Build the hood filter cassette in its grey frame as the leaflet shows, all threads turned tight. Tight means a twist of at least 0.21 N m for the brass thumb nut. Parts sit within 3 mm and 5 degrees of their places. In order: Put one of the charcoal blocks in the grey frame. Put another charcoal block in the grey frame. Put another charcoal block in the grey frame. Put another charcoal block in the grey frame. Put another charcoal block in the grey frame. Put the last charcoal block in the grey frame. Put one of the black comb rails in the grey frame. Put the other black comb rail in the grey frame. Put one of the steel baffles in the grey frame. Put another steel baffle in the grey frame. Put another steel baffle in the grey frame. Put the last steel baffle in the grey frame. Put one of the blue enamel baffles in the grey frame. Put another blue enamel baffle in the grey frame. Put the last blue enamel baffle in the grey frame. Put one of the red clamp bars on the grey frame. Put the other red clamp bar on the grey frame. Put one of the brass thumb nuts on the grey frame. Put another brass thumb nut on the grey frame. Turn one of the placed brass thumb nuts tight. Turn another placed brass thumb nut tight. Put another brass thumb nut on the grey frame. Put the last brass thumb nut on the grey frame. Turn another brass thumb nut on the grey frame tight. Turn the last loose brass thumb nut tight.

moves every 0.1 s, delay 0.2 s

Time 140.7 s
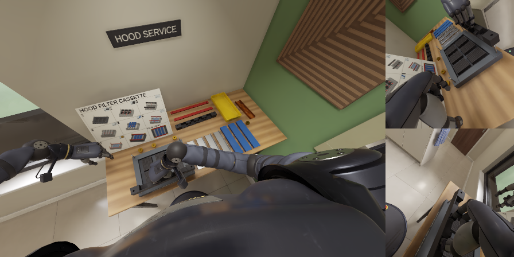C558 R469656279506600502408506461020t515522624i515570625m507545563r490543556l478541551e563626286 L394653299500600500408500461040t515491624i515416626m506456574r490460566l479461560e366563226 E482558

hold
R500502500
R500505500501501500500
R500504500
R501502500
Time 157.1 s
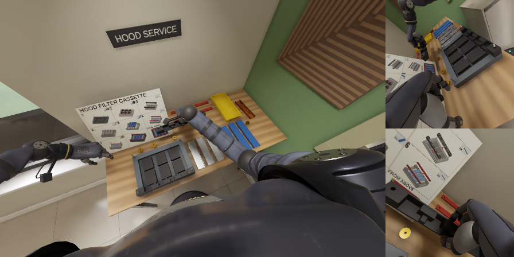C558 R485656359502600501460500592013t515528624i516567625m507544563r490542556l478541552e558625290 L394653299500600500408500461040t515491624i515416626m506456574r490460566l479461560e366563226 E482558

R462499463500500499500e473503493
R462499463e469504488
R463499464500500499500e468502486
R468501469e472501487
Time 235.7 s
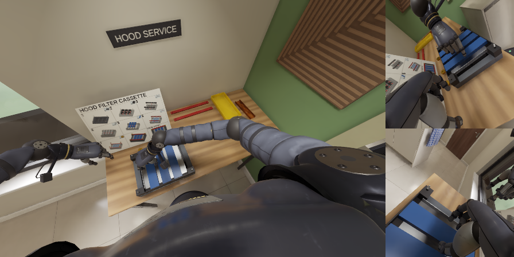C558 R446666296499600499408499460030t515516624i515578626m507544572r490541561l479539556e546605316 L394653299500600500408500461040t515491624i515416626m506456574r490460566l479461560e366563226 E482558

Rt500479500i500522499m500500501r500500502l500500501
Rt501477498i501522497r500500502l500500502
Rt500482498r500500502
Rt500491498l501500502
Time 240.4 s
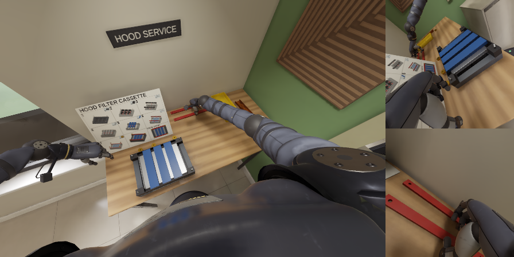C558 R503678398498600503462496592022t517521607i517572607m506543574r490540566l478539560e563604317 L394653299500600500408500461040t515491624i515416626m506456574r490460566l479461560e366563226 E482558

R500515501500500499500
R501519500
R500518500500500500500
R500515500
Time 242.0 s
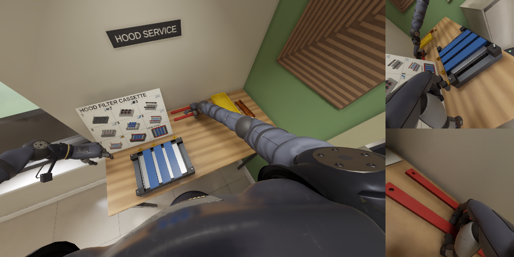C558 R503689399499600503462496592010t517527606i518562608m506543574r490540566l478539560e555606317 L394653299500600500408500461040t515491624i515416626m506456574r490460566l479461560e366563227 E482558

Rt501505499i501497498l501500497
R501500500t501504499i501495498m500500497r500500497l501500497
R501491500m500500497r500500497l501500497
R501479499m500500497r500500497
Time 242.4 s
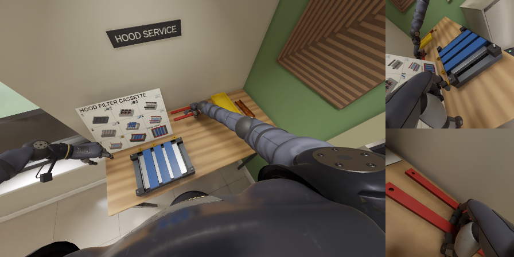C558 R503689399499600503462496593009t517529606i518562608m506543572r490540564l479539558e555606317 L394653299500600500408500461040t515491624i515416626m506456574r490460566l479461560e366563227 E482558

R501465495m500500497r500500497l500500498e530493503
R502458489t499503498m500500497r500500497l500500498e536492501
R504463477
R507473464m500500497r500501497l500501498
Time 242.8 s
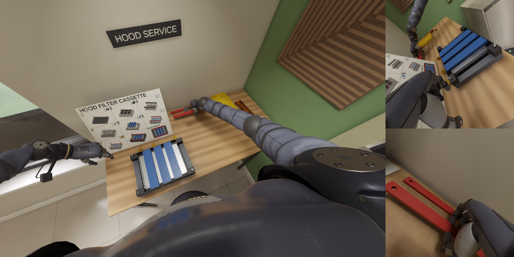C558 R503678397499600504462496593008t518530607i518562608m506543568r491540560l479539555e563605317 L394653299500600500408500461040t515491624i515416626m506456574r490460566l479461560e366563226 E482558

R508481454500499499500
R509487449
R509490446m500501498r499501499l500501499
R509491445e530500480
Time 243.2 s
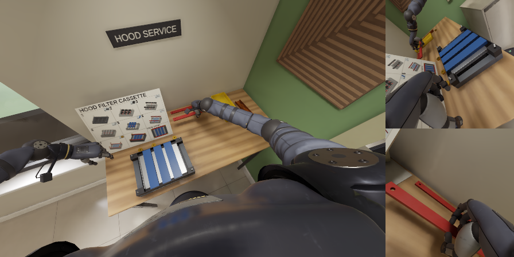C558 R506667381500600504462496592008t518530607i518562608m506543565r491540557l479540552e580605312 L394653299500600500408500461040t515491624i515416626m506456574r490460566l479461560e366563226 E482558

R507491446499500499500
R504492447m500501499r500502499l500501499
R497494448
R490496449500499499500
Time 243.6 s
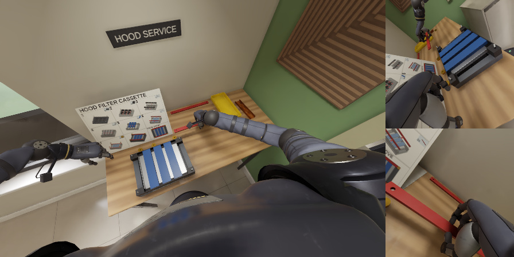C558 R510663357500600504462496592009t518530607i518562608m506544563r490541557l478541552e593606303 L394653299500600500408500461040t515491624i515416626m506456574r490460566l479461560e366563226 E482558

R482497450
R477498452500500499500e485517489
R473499453e478520490
R470500454500500499500e472522488
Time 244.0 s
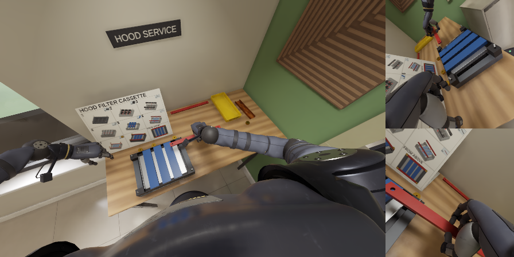C558 R505661335501600504461496592009t518530607i518562608m506545562r490543556l478542551e595610295 L394653299500600500408500461040t515491624i515416626m506456574r490460566l479461560e366563226 E482558

R469500454
R468499454500499499500
R468500453
R469500453500500499500e463518481
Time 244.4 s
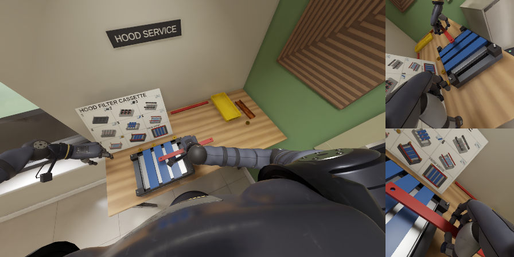C558 R492661315502600505461496592009t518530607i518562608m506545562r490543556l478542551e584619289 L394653299500600500408500461040t515491624i515416626m506456574r490460566l479461560e366563226 E482558

R469500454e462515481
R469500456500500499500e463513479
R473501459e467510479
R477502466
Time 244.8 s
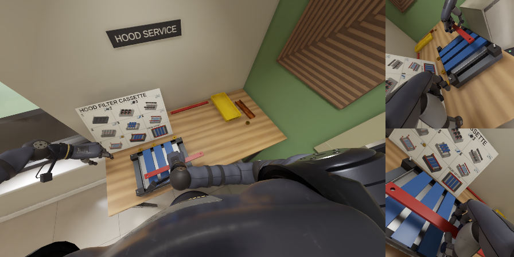C558 R478661294504600505461497592009t518530607i518562608m506545562r490543556l478542551e568628281 L394653299500600500408500461040t515491624i515416626m506456574r490460566l479461560e366563226 E482558

R485505477500499500500
R492508487
R497507496
R500505500
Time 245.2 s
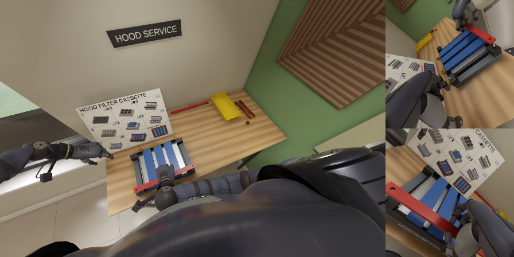C558 R470662282504600505461497592009t518530607i518562608m506545562r490543556l478542551e556631273 L394653299500600500408500461040t515491624i515416626m506456574r490460566l479461560e367563227 E482558

hold
hold
hold
hold
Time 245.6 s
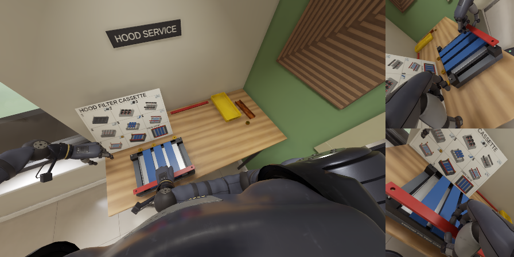C558 R469664280504600505460497592009t518530607i518562608m506545562r490543556l478542551e556631271 L394653299500600500408500461040t515491624i515416626m506456574r490460566l479461560e366563226 E482558

R501500500
R502500500
hold
hold
hold
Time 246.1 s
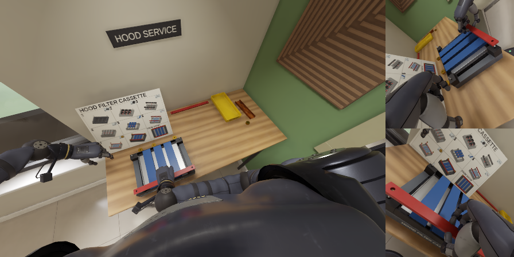C558 R470665281504600505460497592009t518530607i518562608m506545562r490543556l478542551e556631271 L394653299500600500408500461040t515491624i515416626m506456574r490460566l479461560e366563226 E482558

R499501500
R499503500500499500500
R500503500
R501502500
R500501500
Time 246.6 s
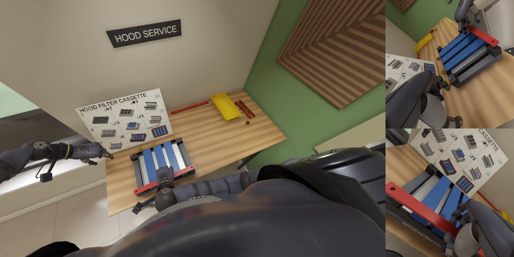C558 R470666281504600505460497591009t518530607i518562608m506545562r490543556l478542551e556631271 L394653299500600500408500461040t515491624i515416626m506456574r490460566l479461560e366563226 E482558

R499501500
hold
R499500500
R499500499
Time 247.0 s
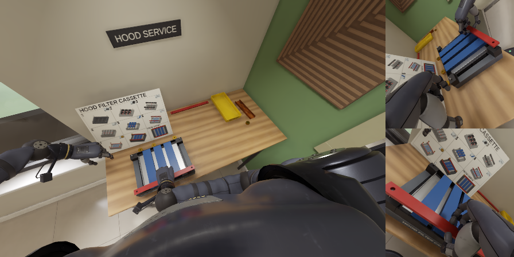C558 R469666281504600505460497591009t518530607i518562608m506545562r490543556l478542551e556631271 L394653299500600500408500461040t515491624i515416626m506456574r490460566l479461560e366563226 E482558

R500500499
R501500499
R502500499
R502500500
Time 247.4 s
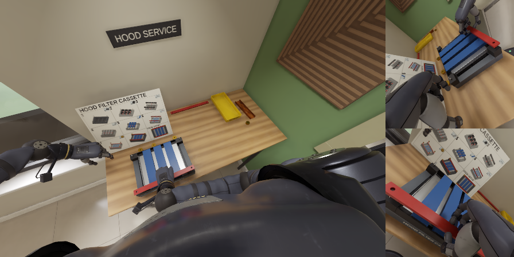C558 R469667280504600505460497591009t518530607i518562608m506545562r490543556l478542551e556631271 L394653299500600500408500461040t515491624i515416626m506456574r490460566l479461560e366563226 E482558

R501500501
R500501501
R499501500
hold
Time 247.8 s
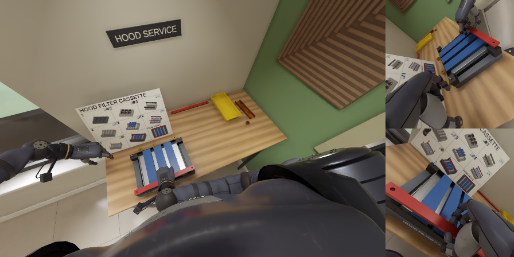C558 R470667280504600505460497591009t518530607i518562608m506545562r490543556l478542551e557631271 L394653299500600500408500461040t515491624i515416626m506456574r490460566l479461560e366563226 E482558

hold
hold
R500502500500500501500
R500504500499501503500
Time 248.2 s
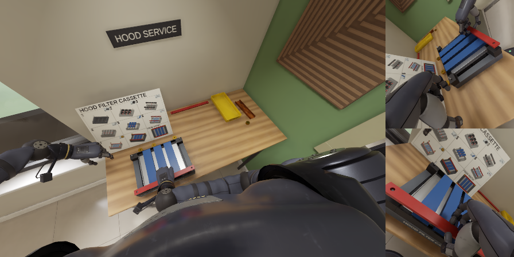C558 R469667280504600505460497591009t518530607i518562608m506545562r490543556l478542551e557631271 L394653299500600500408500461040t515491624i515416626m506456574r490460566l479461560e366563226 E482558

R501504500499501503500
R501502500499500502500
R500501500
R500501501500499501500
